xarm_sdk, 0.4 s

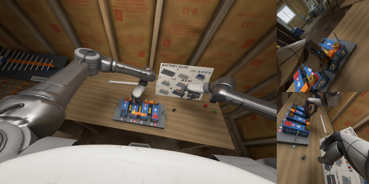R 505 -302 193, 1 0 -100, 55 83 1, 29, tips 15 28 134, 26 73 135, 7 73 135, -11 44 71. L 496 55 127, 0 0 -100, 87 -49 0, 17, tips 16 -33 134, 27 -67 135, 5 -66 135, -11 -47 60. Base. Head 5 55. Camera 128 2 761, 57 6 -82, 9 -100 0
right.set_servo_cartesian([505.1, -301.7, 193.0, 179.6, 0.2, 146.3])
right.set_gripper_position(234)
right.move_thumb(14.9, 28.3, 134.4)
right.move_index(25.7, 73.1, 135.2)
right.move_middle(6.6, 73.0, 135.2)
right.move_ring(-10.9, 43.6, 71.2)
left.set_servo_cartesian([495.6, 54.8, 127.4, -179.9, 0.3, 60.5])
left.set_gripper_position(135)
left.move_thumb(15.7, -33.4, 134.1)
left.move_index(26.8, -66.7, 135.3)
left.move_middle(5.3, -65.5, 135.0)
left.move_ring(-10.7, -47.2, 59.9)
base.move(0.0, 0.0, 0.0)
head.move(5.3, 55.1)

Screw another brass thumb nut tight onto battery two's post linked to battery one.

right.set_servo_cartesian([505.3, -300.8, 193.2, 179.7, 0.3, 146.3])
right.set_gripper_position(233)
right.move_thumb(15.1, 28.3, 134.4)
right.move_index(26.0, 73.4, 135.7)
right.move_middle(6.4, 73.6, 135.2)
right.move_ring(-11.0, 43.6, 70.4)
left.set_servo_cartesian([495.0, 55.9, 126.8, -179.9, -0.1, 59.9])
left.set_gripper_position(170)
left.move_thumb(15.5, -30.8, 133.7)
left.move_index(27.1, -70.4, 135.2)
left.move_middle(5.8, -68.9, 135.0)
base.move(-0.1, -0.2, 0.0)
head.move(5.4, 55.1)
